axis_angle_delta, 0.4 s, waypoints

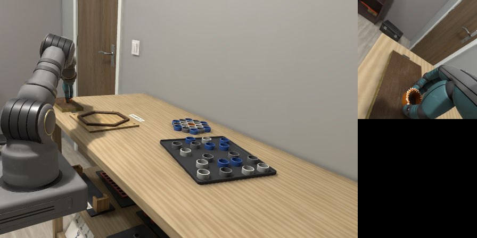R 329 562 31, 0 0 -100, 44 90 1, 26, tips 13 20 104, 17 58 105, 3 58 105. Base. Camera -85 -771 374, 60 75 -28, 79 -60 10

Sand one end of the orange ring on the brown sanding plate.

position: -1.0 -6.7 -0.5; rotation: -0.11 0.14 -0.98 0.8; gripper: 1.1; thumb: 0.2 2.3 -0.7; index: 0.0 -1.4 -0.4; middle: 0.1 -0.8 -0.3
base: 0.0 0.0 0.1
